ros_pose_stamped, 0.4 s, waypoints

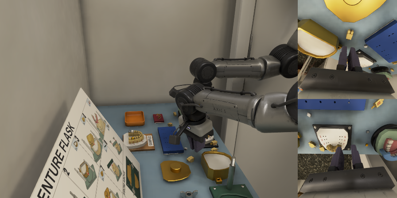R 485 -102 79, 0 0 -100, 50 -87 0, 22. L 481 53 50, -14 -16 -98, 75 -66 0, 8. Base. Camera 474 751 501, 21 -90 -39, -97 -22 -1
right_pose: {position: {x: 0.4850, y: -0.1024, z: 0.0786}, orientation: {x: 0.967, y: 0.256, z: 0.002, w: 0.000}}
right_gripper: {position: 0.0215}
left_pose: {position: {x: 0.4811, y: 0.0527, z: 0.0496}, orientation: {x: 0.907, y: 0.408, z: -0.096, w: 0.044}}
left_gripper: {position: 0.0075}
base: {forward: 0.0000, left: 0.0000, turn_left: 0.000}

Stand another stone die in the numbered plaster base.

right_pose: {position: {x: 0.4849, y: -0.1022, z: 0.0785}, orientation: {x: 0.967, y: 0.256, z: 0.002, w: 0.000}}
left_pose: {position: {x: 0.4807, y: 0.0554, z: 0.0226}, orientation: {x: 0.916, y: 0.387, z: -0.096, w: 0.040}}
left_gripper: {position: 0.0088}
